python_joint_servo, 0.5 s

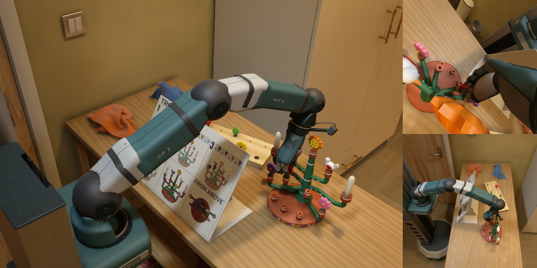R joints 10 54 59 87 164, 640 -109 149, 29 12 -95, -95 -5 -30, 8, tips 16 35 124, 21 58 125, 4 58 124. Torso joints 638. Base. Camera -211 -673 1015, 52 60 -60, 76 -65 1
arm.servo_j([0.176, 0.948, 1.035, 1.515, 2.866])
arm.gripper.move(0.008)
arm.move_thumb(0.016, 0.035, 0.124)
arm.move_index(0.021, 0.058, 0.125)
arm.move_middle(0.004, 0.058, 0.124)
torso.move(0.638)
base.move(0.000, 0.000, 0.000)

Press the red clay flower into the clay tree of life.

arm.servo_j([0.176, 0.946, 1.025, 1.526, 2.866])
arm.move_thumb(0.016, 0.034, 0.124)
arm.move_index(0.021, 0.059, 0.125)
arm.move_middle(0.004, 0.059, 0.125)
